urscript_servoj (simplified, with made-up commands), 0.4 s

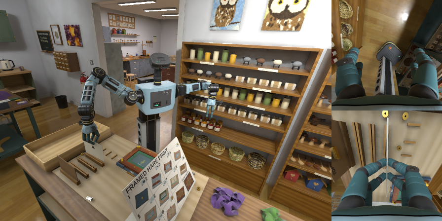R joints 39 141 -69 118 -60 60 36, 196 -558 173, 0 0 -100, -50 86 0, 0, tips 19 -5 130, 19 7 131, -19 6 131, -19 -6 130. L joints 97 99 -82 132 -81 101 -14, 318 368 216, 0 0 -100, 67 -74 0, 112, tips 19 66 131, 19 -66 131, -19 -66 131, -19 66 131. Torso joints 722. Base. Camera 1117 -620 787, -75 50 -42, 54 84 4
right: servoj([0.6769, 2.4674, -1.2023, 2.0661, -1.0538, 1.0550, 0.6365])
right: rq_move(255)
right: set_thumb([0.019, -0.005, 0.130])
right: set_index([0.019, 0.007, 0.131])
right: set_middle([-0.019, 0.006, 0.131])
right: set_ring([-0.019, -0.006, 0.130])
left: servoj([1.6861, 1.7270, -1.4338, 2.3035, -1.4125, 1.7685, -0.2445])
left: rq_move(0)
left: set_thumb([0.019, 0.066, 0.131])
left: set_index([0.019, -0.066, 0.131])
left: set_middle([-0.019, -0.066, 0.131])
left: set_ring([-0.019, 0.066, 0.131])
set_torso([0.722])
set_base([0.000, 0.000, 0.0000])

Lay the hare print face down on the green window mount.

right: servoj([0.8073, 2.3983, -1.0565, 2.1976, -1.1354, 1.2251, 0.3184])
right: set_thumb([0.019, 0.011, 0.122])
right: set_index([0.019, -0.018, 0.115])
right: set_middle([-0.019, -0.019, 0.116])
right: set_ring([-0.019, 0.016, 0.116])
left: servoj([1.6857, 1.7276, -1.4345, 2.3031, -1.4129, 1.7673, -0.2457])
